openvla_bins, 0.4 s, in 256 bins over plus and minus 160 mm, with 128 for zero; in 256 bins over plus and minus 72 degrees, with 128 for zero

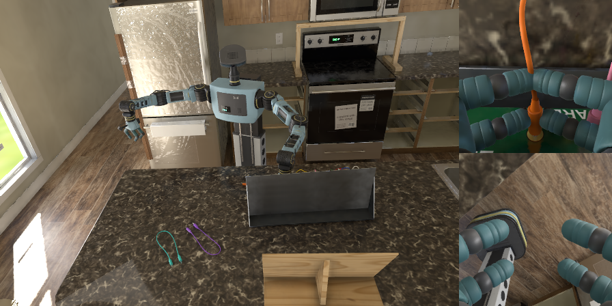R -567 -81 1998, 8 84 54, -75 -30 58, 36, tips 19 -26 111, 19 26 111, -19 26 110, -19 -26 110. L 278 208 1647, 8 84 53, 100 -8 -3, 0, tips 19 4 106, 19 -6 107, -19 -10 107, -19 10 107. Base. Camera 1146, -8 -84 -54

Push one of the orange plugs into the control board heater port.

128 128 128 128 128 128 83 128 128 128 128 128 128 128 128 128 128 128 128 128 132 122 128 128 128 0 128 128 128 128 128 128 128 128 128 128 128 128 128 128 128
